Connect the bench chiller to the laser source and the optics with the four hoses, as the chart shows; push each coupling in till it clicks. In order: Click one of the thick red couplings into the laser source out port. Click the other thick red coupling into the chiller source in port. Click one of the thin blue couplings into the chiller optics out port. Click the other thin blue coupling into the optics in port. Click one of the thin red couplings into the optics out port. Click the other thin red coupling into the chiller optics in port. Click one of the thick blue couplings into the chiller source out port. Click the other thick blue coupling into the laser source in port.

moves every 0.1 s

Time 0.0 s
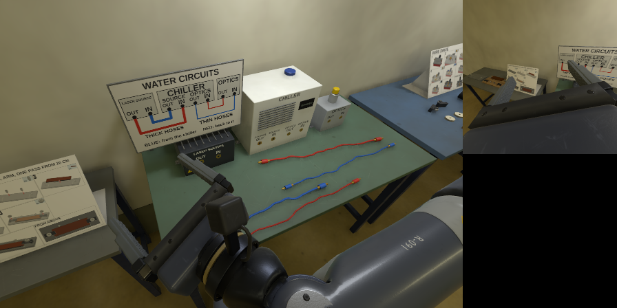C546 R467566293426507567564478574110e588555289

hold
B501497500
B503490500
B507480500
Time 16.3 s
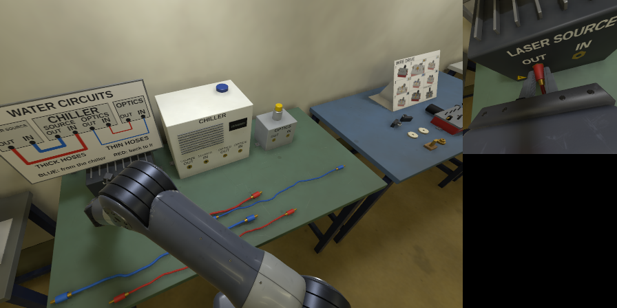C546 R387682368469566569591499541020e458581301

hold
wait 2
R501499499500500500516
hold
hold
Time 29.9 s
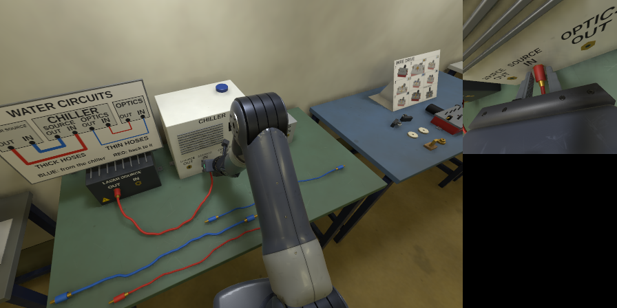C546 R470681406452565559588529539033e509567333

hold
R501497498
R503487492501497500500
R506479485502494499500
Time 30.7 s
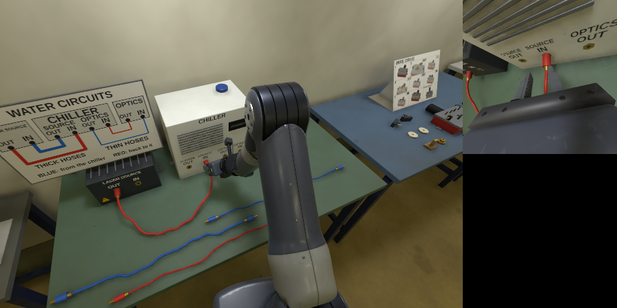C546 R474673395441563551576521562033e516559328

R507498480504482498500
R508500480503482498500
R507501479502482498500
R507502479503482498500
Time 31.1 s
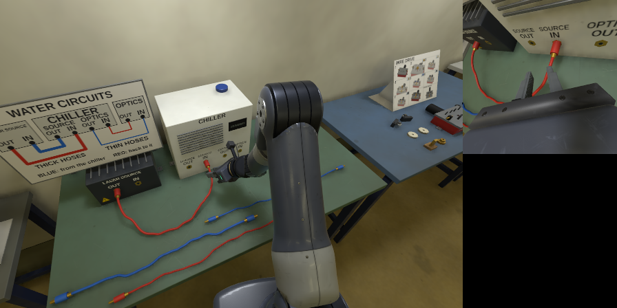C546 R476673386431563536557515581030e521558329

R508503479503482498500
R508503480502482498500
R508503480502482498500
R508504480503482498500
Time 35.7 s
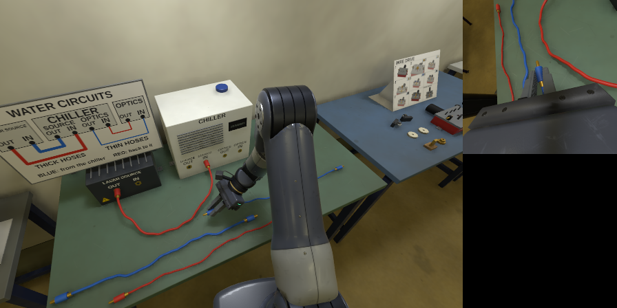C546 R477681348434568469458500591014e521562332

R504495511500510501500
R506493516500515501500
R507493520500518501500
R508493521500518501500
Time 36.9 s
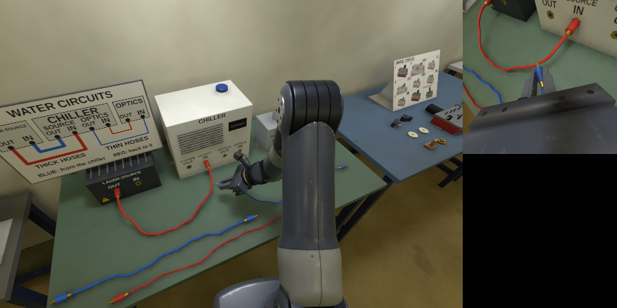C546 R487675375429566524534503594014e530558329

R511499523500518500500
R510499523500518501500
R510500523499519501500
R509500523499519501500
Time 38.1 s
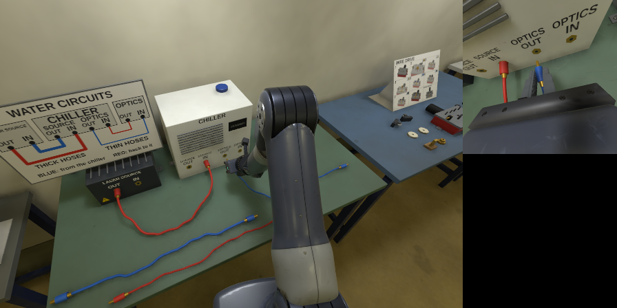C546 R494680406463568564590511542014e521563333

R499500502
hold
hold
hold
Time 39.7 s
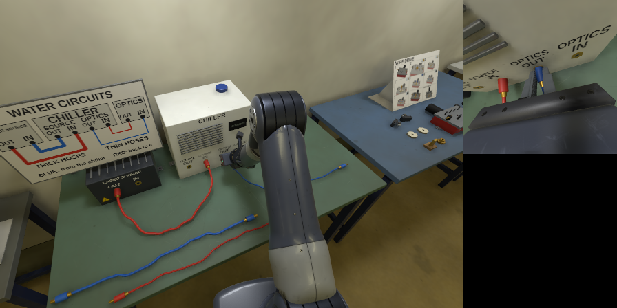C546 R490681416464569563591510540015e518567336

hold
hold
R498498507
R500498503
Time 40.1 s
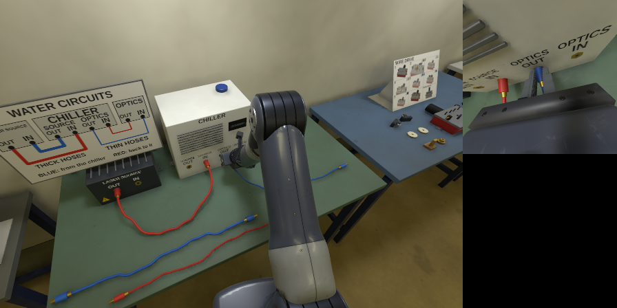C546 R490681416465569563591510540014e518567336

R501498499
R502498496
R502498496
hold
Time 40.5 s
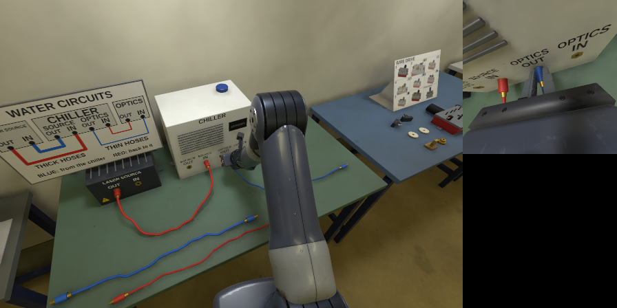C546 R491681415464568565591510540014e519567335

hold
R501499499
hold
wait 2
R501499499
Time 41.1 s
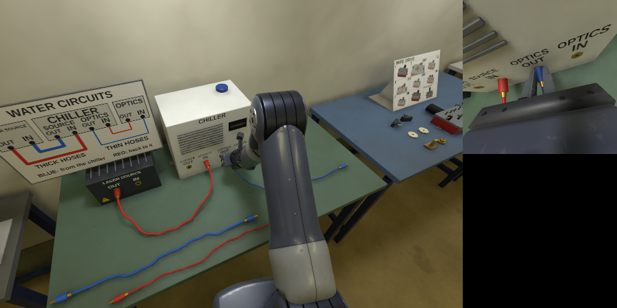C546 R490681415464567564591510540014e519567335

hold
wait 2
R501499499500500500516
hold
hold
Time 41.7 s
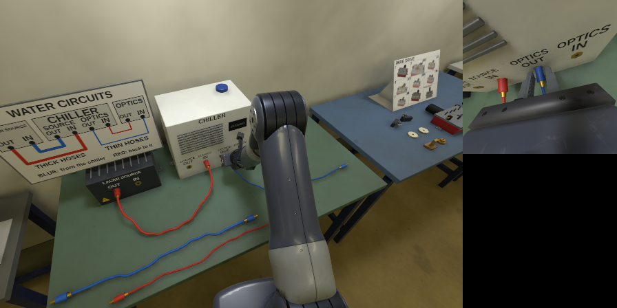C546 R491681415464568564591510540029e519567335

hold
R501498499
R502492496500501500500
R508486493500502500500
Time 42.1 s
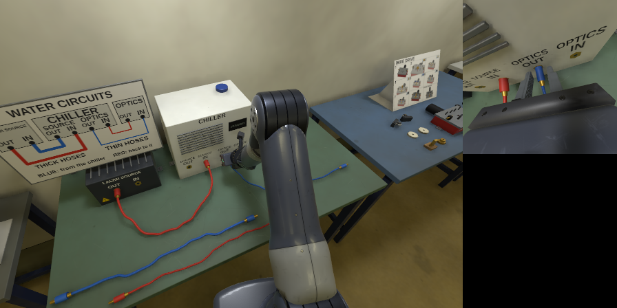C546 R491679414465568565591510539030e519566334

R523478489498506500500
R539476488496511500500
R549485491495515500500
R553496495494516499500
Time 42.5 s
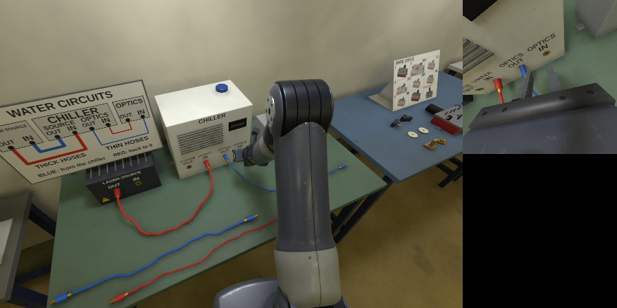C546 R508672410476572565597512522030e525557328

R556502497494517499500
R554504498494518499500
R551505499495518498500
R550504499496518497500
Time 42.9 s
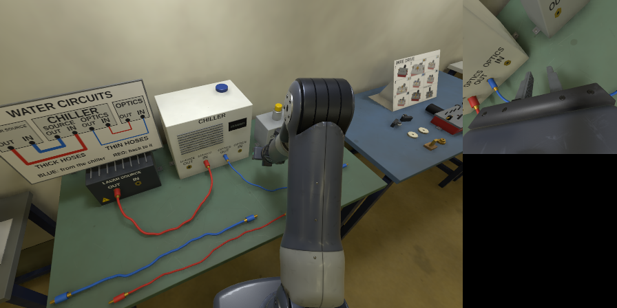C546 R532674410495577563599511495030e532556327

R551504499496519497500
R551503499497519497500
R550503499498518496500
R550503498499518496500
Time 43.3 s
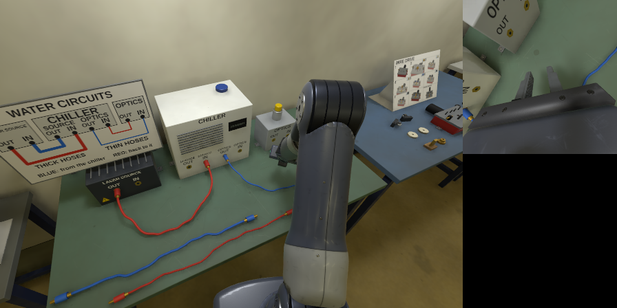C546 R554676409516580558594505467030e538557328

R549502499501518495500
R549503499501518495500
R549502499502519495500
R548502498502518495500
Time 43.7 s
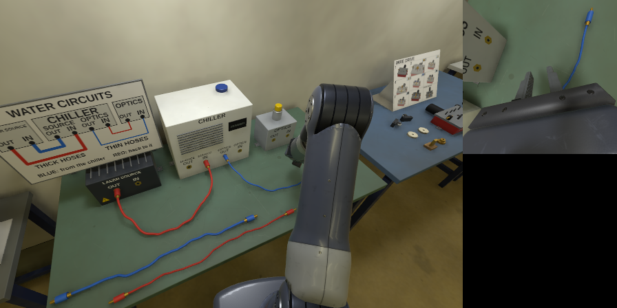C546 R576677409537577552582500442030e544561330

R549502498503518495500
R549502498504517495500
R549503498504517494500
R551505498505517494500
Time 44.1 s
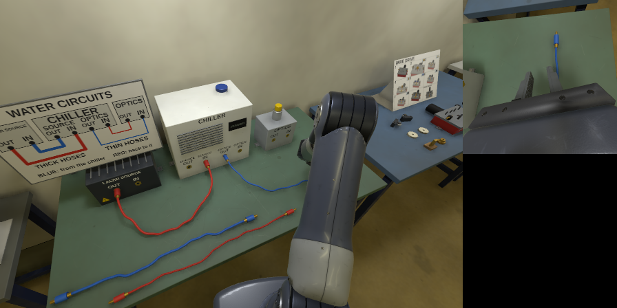C546 R597679408555571544564498423030e550567334

R551509499506517494500
R549513500506516494500
R535516502504512495500
R521516502503508497500
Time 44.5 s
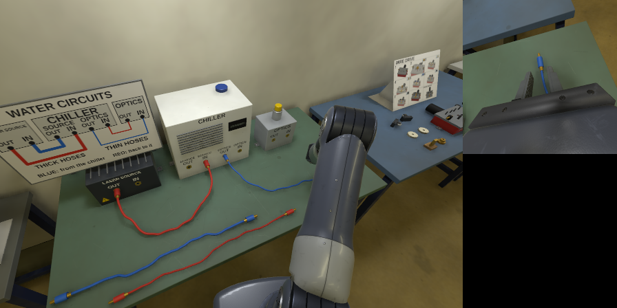C546 R616686408568564535546500411030e558578339

R508509501
R502502500
hold
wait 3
R499499499
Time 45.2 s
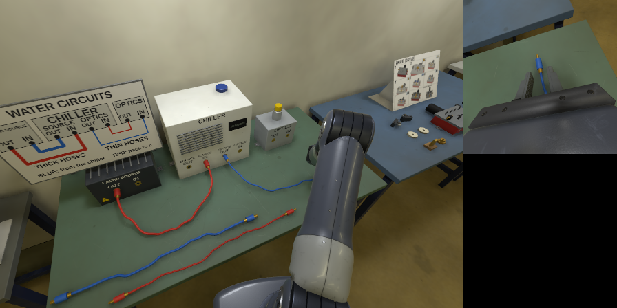C546 R617687409569563535545500411030e559582340

hold
hold
R501500500
R508503504500501499500
R515506507
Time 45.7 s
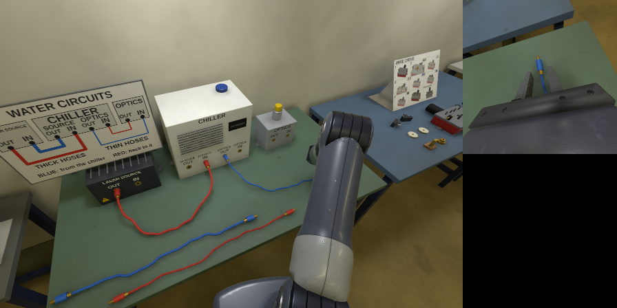C546 R619688410570563534544500410030e559583341

R518507509
R517507509500501500500
R512509506
R506510502
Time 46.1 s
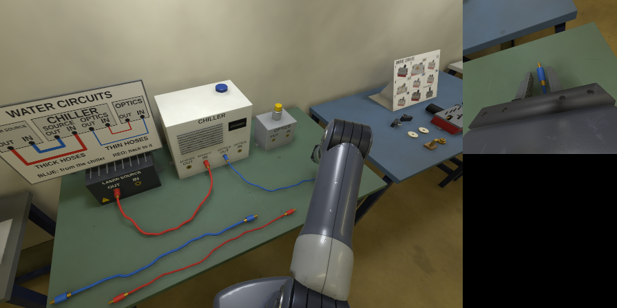C546 R625693413570563533543500410030e563590342

R502509500
R501506500
hold
R500500499
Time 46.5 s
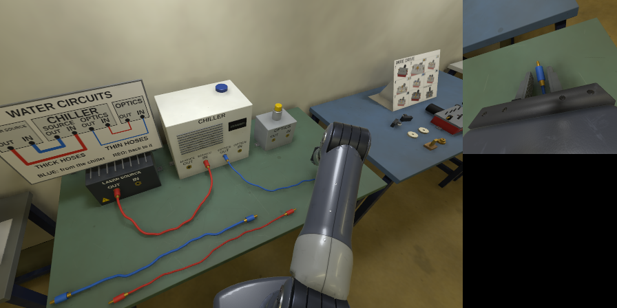C546 R626695414571562534543500410030e564593343

hold
R500500499500500500470
hold
hold
hold
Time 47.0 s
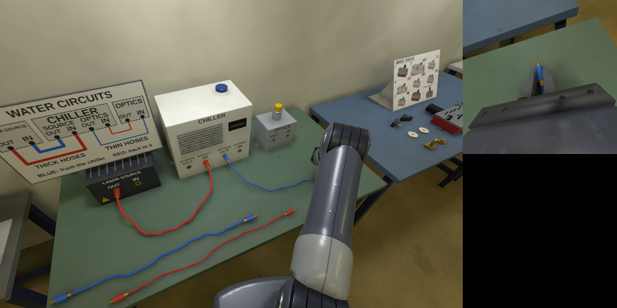C546 R626695414570563533543500410015e564593343

hold
hold
R499493499
R499482499
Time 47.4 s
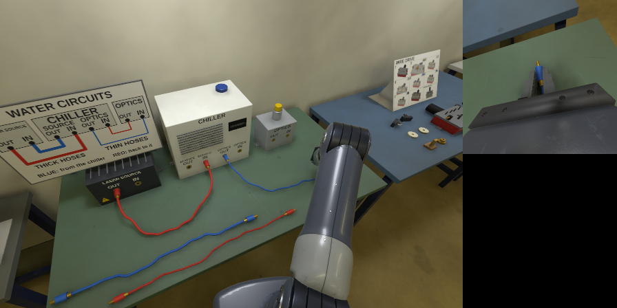C546 R626694414571562533543500410014e563592343

R500473498
R500466498
R500471499
R499485499
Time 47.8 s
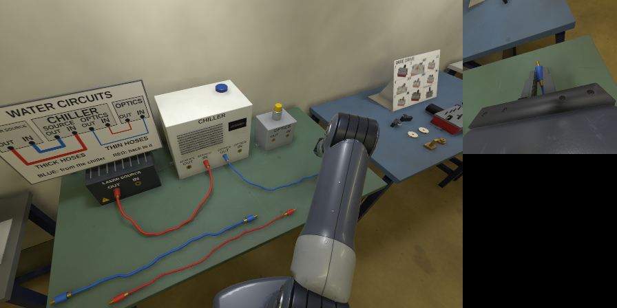C546 R626682414570562534543500410014e562583340

hold
hold
hold
R495499502500495500500
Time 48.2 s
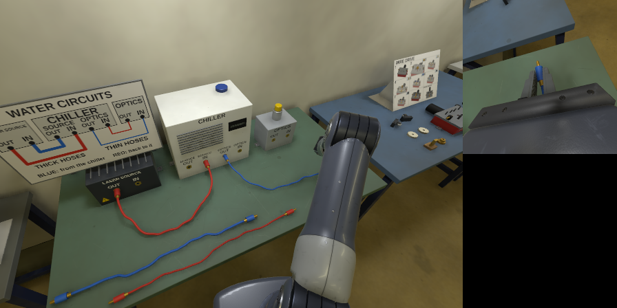C546 R625681414570562534544500410014e562583339

R488499505499490501500
R482499507498486502500
R479499508497483502500
R477498509497482502500
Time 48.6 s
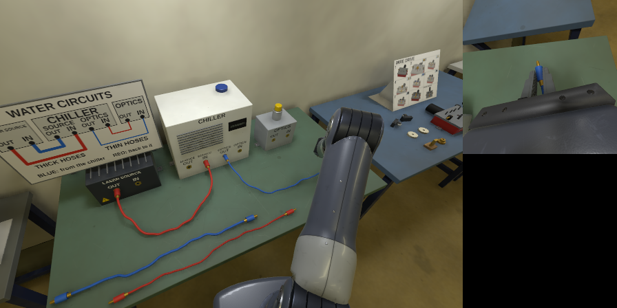C546 R617681417560565546563498422014e561579338

R477498509498482503500
R477498508498482503500
R477499508498482502500
R476499508499481502500
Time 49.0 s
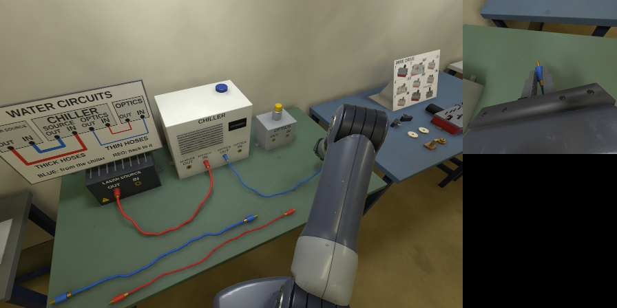C546 R607681422543569559582498442014e561576336

R477498508499481502500
R477497508499481502500
R477498508500482501500
R477499508500482501500
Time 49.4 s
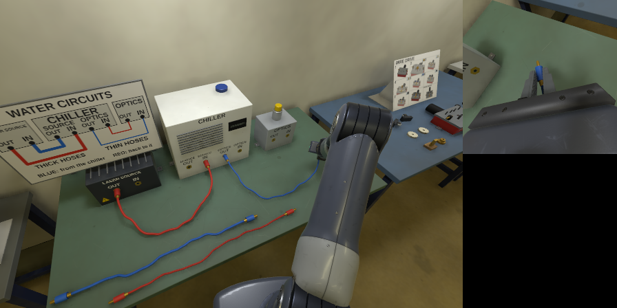C546 R597680426524570567595499467014e561574335

R477498508500482501500
R477498508501481501500
R477498508502482502500
R477498509502481501500
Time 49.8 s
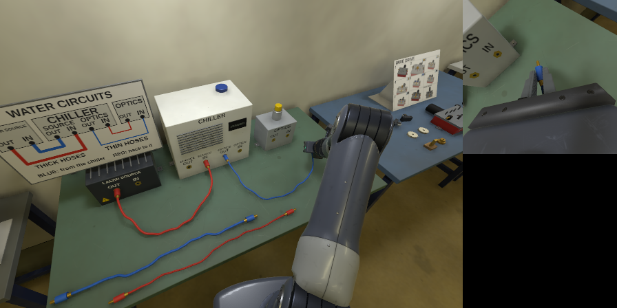C546 R587680430503569572600501495014e562575335

R478498509502482501500
R478499510503482501500
R478500511503481501500
R479499514503481500500
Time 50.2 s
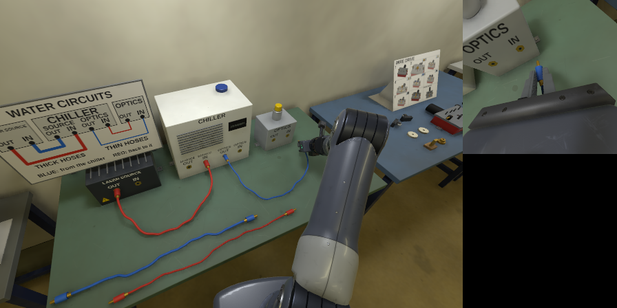C546 R577680435481566573597502523014e563579337

R481499515504483500500
R484501515504486500500
R488502514503490500500
R494500508502495500500
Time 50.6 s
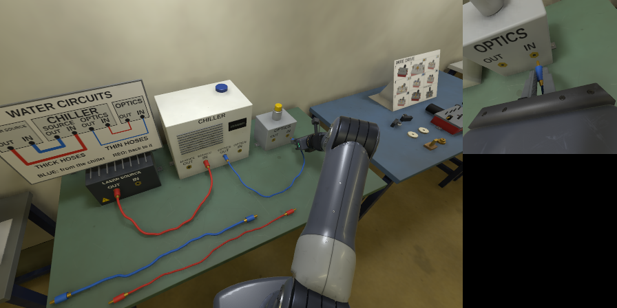C546 R571681441468563571591500541014e564587340

hold
hold
hold
R497500501
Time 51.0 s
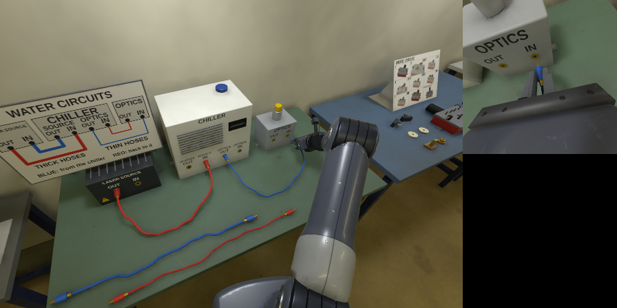C546 R571680442468563571591500541014e564587341

R495500503
R495500504
R497499504
R497498505
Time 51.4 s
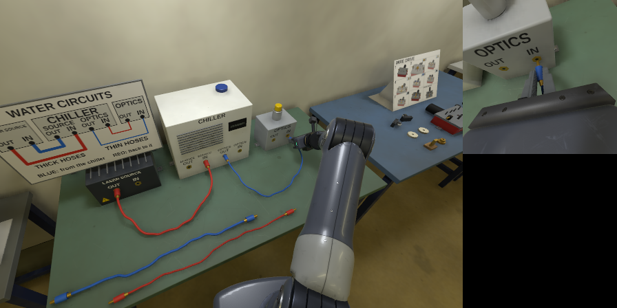C546 R569681444468563571591500541014e563589342

R497498506
R497499507
R496499507
R496499510
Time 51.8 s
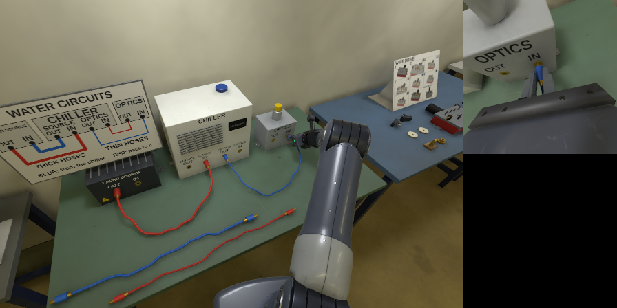C546 R567681447468563571591500541014e562590343

R495499511
R495499512
R494499514
R495499511
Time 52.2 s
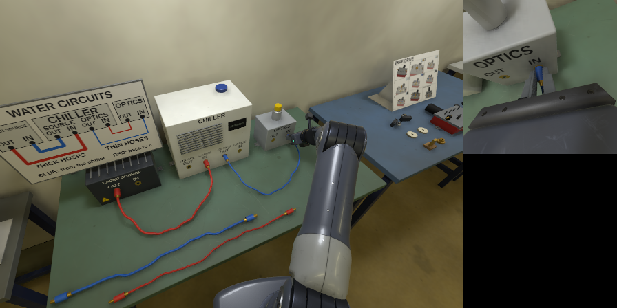C546 R567681449468564570591500542014e561593345

R496499509
R498499505
R500499501
R501499498502500500500
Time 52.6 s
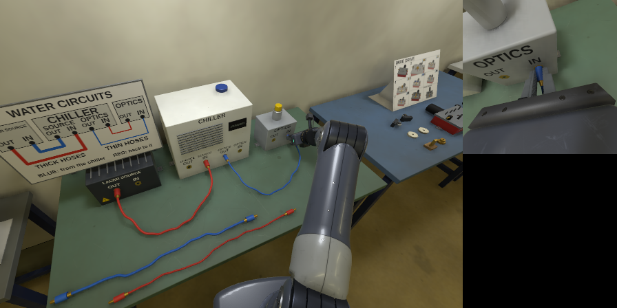C546 R567681448468563571591500541014e562592343

R502499495
hold
R501499495
hold
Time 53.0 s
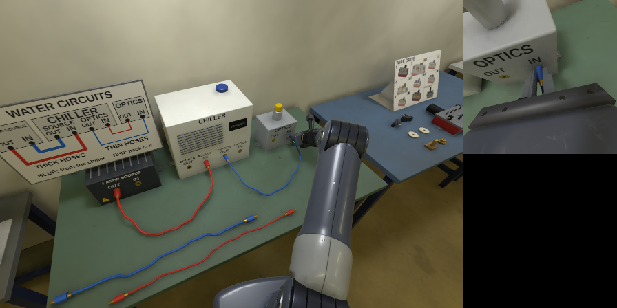C546 R567681448468562572591499541014e562591343

hold
R500499498500500500500
hold
hold
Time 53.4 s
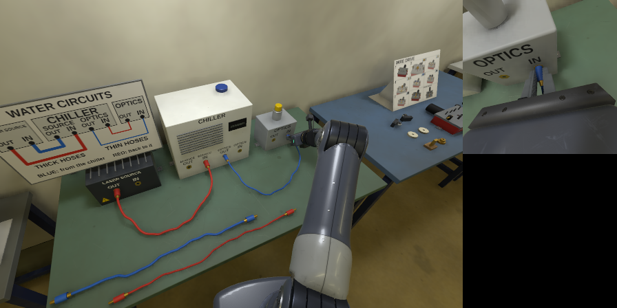C546 R567681448468562572591499541014e562591343

hold
R500499499
hold
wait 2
R500499499500500500516
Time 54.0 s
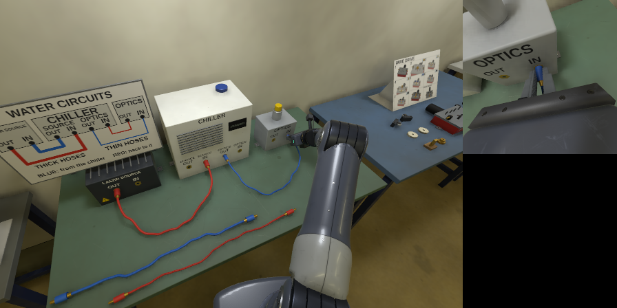C546 R567681448468562571591499541014e562592343

hold
hold
hold
R500497497
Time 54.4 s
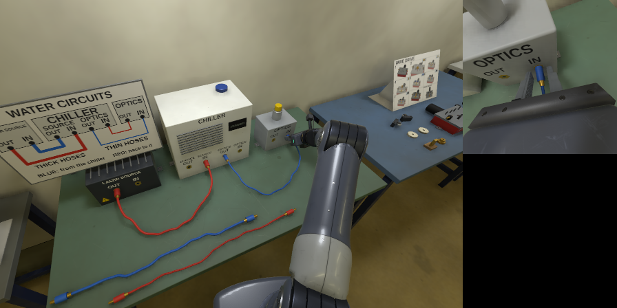C546 R567681448468562571591499541030e562592343

R501488491499502500500
R502479483497505500500
R500478473494510500500
R497484466493514499500
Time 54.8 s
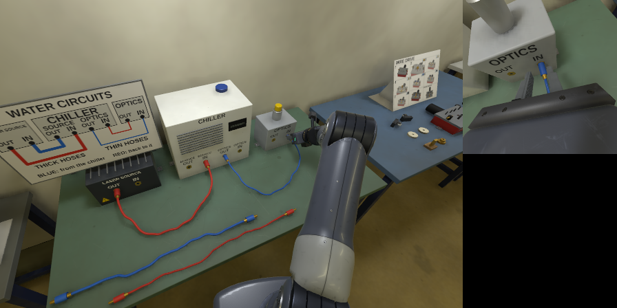C546 R567674441474566571594501534030e560580339

R494491464493516498500
R492498465493517498500
R491501466493517498500
R491502466494517498500
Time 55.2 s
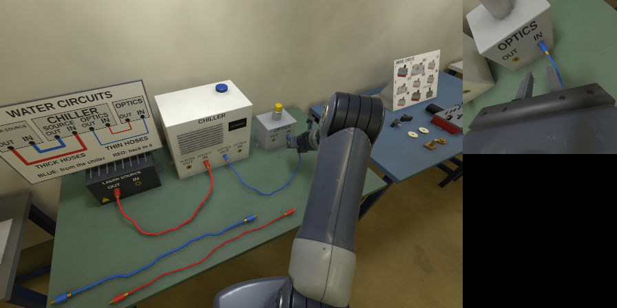C546 R564672427493573568600501509030e552566332

R491504465495517497500
R490505465496518497500
R490505464497518497500
R490504464499518497500
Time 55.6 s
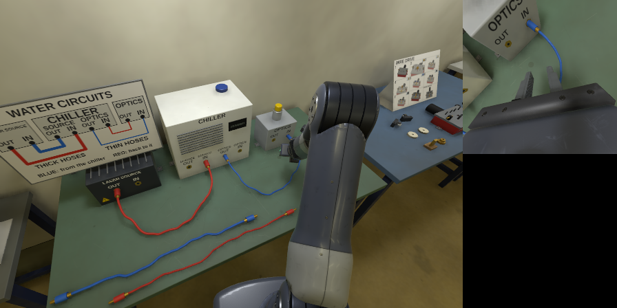C546 R560674412513577563598497483030e543558328

R490504462500518497500
R490504462501517497500
R490505461501518497500
R489504460502518497500
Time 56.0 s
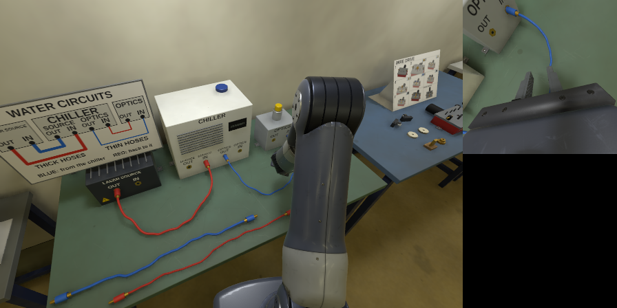C546 R556675396533575557590493457030e534554325

R488503459503518498500
R487504459504518499500
R487504458504517499500
R487505457504517499500
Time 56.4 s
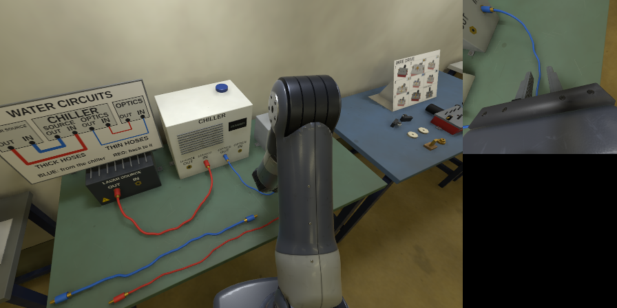C546 R550677378549571550575494434030e524554324

R486505454504517500500
R485508452504518501500
R487514453503518501500
R492519459502516500500
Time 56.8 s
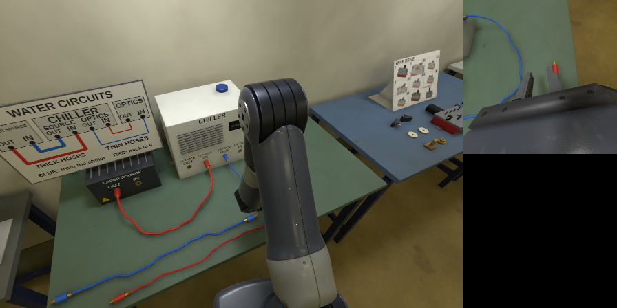C546 R544681358561569539555499416030e511556324

R499519475501513500500
R504516490501510500500
R504509498
hold
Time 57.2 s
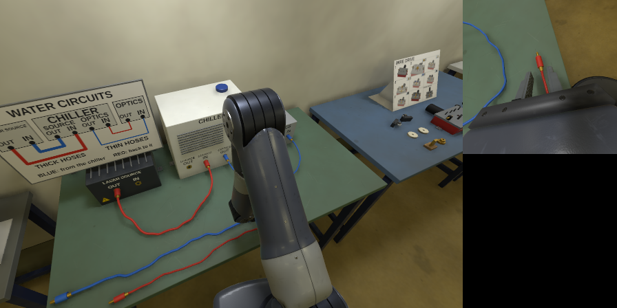C546 R544687351567568531542500409030e506563328

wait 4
R501500500
hold
hold
R503500500
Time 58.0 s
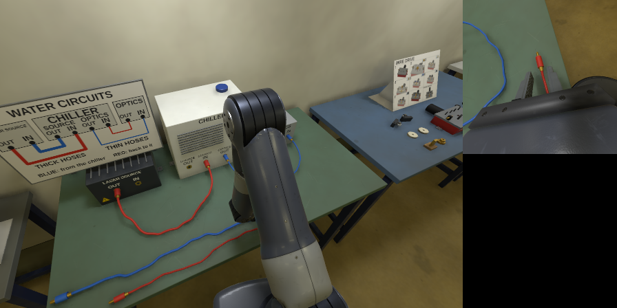C546 R544687351567568531542500409030e507563329

R510503503
R517506506500499501500
R521508508
R520508508500498500500
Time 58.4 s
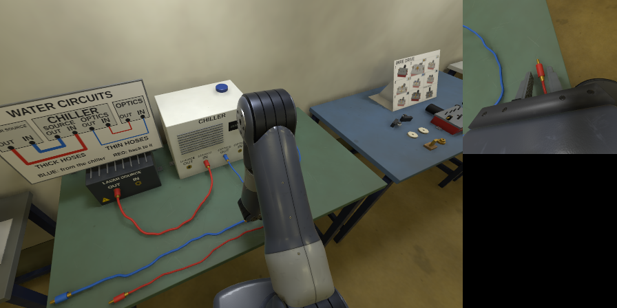C546 R551690354566568532543500410030e512565332

R513509505
R506511503
R502509501
R502507500
